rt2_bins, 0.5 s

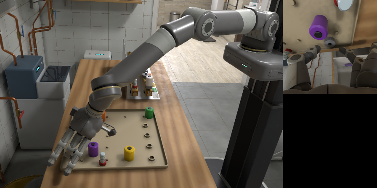R 878 170 50, 39 -19 -90, 47 88 2, 60, tips 0 -42 176, 30 124 157, 0 40 178, -30 125 157. Base. Camera 891 944 677, -28 -84 -47, -96 28 6

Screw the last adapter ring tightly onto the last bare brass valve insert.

0 128 128 117 128 128 128 174 128 132 129 128 128 128 128 124 128 128 128 128 128 128 128
